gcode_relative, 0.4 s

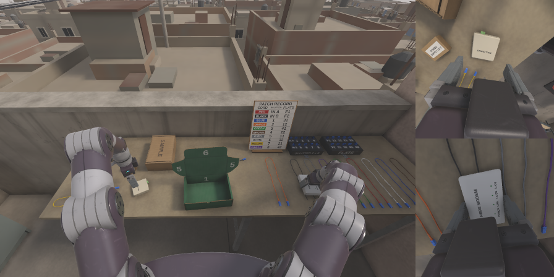R 511 -561 24, 24 -2 -97, -4 -100 1, 80. L 512 365 118, 0 0 -100, -89 -45 0, 94. Base. Camera 26 -2 846, 72 -1 -69, -1 -100 0

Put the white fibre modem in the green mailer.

T1 G91 G1 X0.2 Y-0.1 Z14.0 A0.0 B0.0 C0.0 S73.1
T2 G91 G1 X0.2 Y-0.3 Z0.0
